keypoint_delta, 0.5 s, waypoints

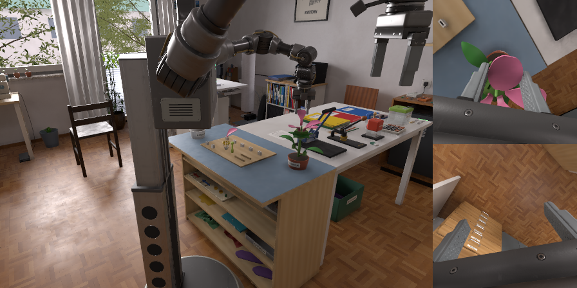R 368 91 594, 0 100 0, 5 0 100, 110. L 443 395 1401, 2 100 8, 98 0 -21, 46. Base. Camera 681, -1 38 93, 100 2 0

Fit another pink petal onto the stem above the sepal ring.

R500500499 L497521491496500498505500497 B500500500
